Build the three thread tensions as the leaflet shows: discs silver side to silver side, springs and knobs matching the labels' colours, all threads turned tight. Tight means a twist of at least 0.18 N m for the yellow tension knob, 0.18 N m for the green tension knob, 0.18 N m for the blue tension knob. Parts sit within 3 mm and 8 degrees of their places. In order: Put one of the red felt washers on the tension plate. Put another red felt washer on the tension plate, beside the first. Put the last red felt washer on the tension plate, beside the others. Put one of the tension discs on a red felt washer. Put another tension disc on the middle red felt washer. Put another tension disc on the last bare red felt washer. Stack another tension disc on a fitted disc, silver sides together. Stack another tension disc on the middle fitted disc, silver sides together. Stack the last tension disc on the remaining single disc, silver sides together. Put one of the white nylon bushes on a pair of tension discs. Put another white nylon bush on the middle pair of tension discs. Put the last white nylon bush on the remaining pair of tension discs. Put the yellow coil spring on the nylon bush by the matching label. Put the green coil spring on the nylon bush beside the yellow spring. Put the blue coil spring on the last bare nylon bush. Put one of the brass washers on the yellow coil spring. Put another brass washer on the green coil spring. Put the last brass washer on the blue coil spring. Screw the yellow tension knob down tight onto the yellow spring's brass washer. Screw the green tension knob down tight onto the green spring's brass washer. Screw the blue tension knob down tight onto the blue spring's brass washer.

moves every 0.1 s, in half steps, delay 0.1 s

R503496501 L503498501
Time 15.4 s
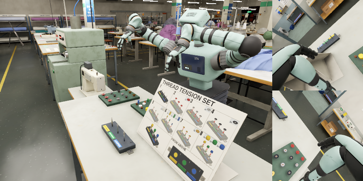C522 R482547566500600500422500437081t513490603i518589604m503590605e515524652 L548561483500600500578500563080t513510603i518411604m503410605e624530450

R504490502 L504490502e507486503
R507474503498500501500e493490497 L505474504e513460513
R508454504e493478497 L507456503498500501500e519438516
R506446505e494466495 L507446503e518432519
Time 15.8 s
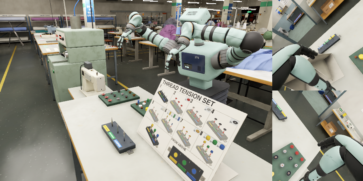C522 R483542566500600499422500437081t513490603i518589604m503590605e514521652 L548556483500600500578500563080t513510603i518411604m503410605e627521453

R504444502e493464490 L504442502e515436519
R502456499e494466492 L502454499e510448515
R499464496e495468493 L501464497e508456512
R498466497e493472493 L498466497e507458510
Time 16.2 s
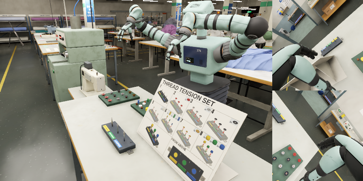C522 R483532567500600499422500437081t513490603i518589604m503590605e513514651 L549546483500600499578500563080t513510603i518411604m503410605e630509456

R501474497e494474495 L499474498e506460508
R501488497500500500500e494486495 Le503474505
R502498499e493500493 L503498501
L502500499502500499500
